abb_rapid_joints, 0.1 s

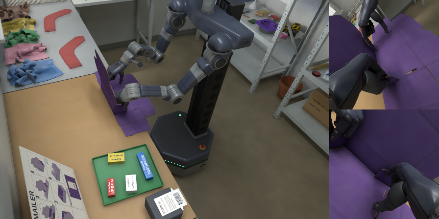R joints 22 22 -45 107 4 -73 16, 525 -85 50, 23 5 -97, 95 20 24, 52, tips 15 1 125, 14 93 125, 6 43 74, -10 40 66, -21 39 60. L joints -7 45 15 72 29 -110 -79, 541 110 49, 6 0 -100, -9 100 -1, 0, tips 13 -36 124, 17 -46 124, 6 -45 63, -10 -43 56, -22 -42 51. Torso joints 532. Base. Camera 884 1058 1087, -38 -59 -72, -89 45 10
T_ROB_R: MoveAbsJ [22.2,21.9,-44.7,107.4,3.6,-73.5,15.7], vmax, fine, tool0;
T_ROB_R: g_MoveTo 52.1;
T_ROB_R: Set_thumb [15.1,1.1,124.8];
T_ROB_R: Set_index [14.4,92.9,125.1];
T_ROB_R: Set_middle [6.3,43.4,74.2];
T_ROB_R: Set_ring [-9.8,40.2,66.4];
T_ROB_R: Set_little [-21.2,39.1,59.8];
T_ROB_L: MoveAbsJ [-7.0,45.3,15.1,71.7,28.6,-109.8,-78.9], vmax, fine, tool0;
T_ROB_L: g_MoveTo 0.0;
T_ROB_L: Set_thumb [12.9,-35.9,123.7];
T_ROB_L: Set_index [17.4,-46.3,124.0];
T_ROB_L: Set_middle [6.4,-44.7,62.9];
T_ROB_L: Set_ring [-10.1,-43.0,55.9];
T_ROB_L: Set_little [-21.8,-41.6,51.2];
Set_torso [532.2];
Set_base [0.0,0.0,0.0];

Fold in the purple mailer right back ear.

T_ROB_R: MoveAbsJ [25.8,18.7,-45.4,112.0,9.6,-74.9,6.0], vmax, fine, tool0;
T_ROB_R: g_MoveTo 52.7;
T_ROB_R: Set_thumb [15.2,0.8,124.7];
T_ROB_R: Set_index [15.5,92.7,126.1];
T_ROB_R: Set_middle [6.3,43.4,75.0];
T_ROB_R: Set_ring [-9.9,40.9,65.9];
T_ROB_R: Set_little [-21.0,39.1,59.9];
T_ROB_L: MoveAbsJ [-6.7,44.8,15.1,69.2,28.2,-108.5,-79.9], vmax, fine, tool0;
T_ROB_L: Set_thumb [18.9,-66.8,109.6];
T_ROB_L: Set_index [24.4,-16.5,105.4];
T_ROB_L: Set_middle [6.4,-44.7,62.8];
T_ROB_L: Set_ring [-10.3,-43.3,55.6];
T_ROB_L: Set_little [-21.2,-40.7,52.1];
Set_torso [531.2];
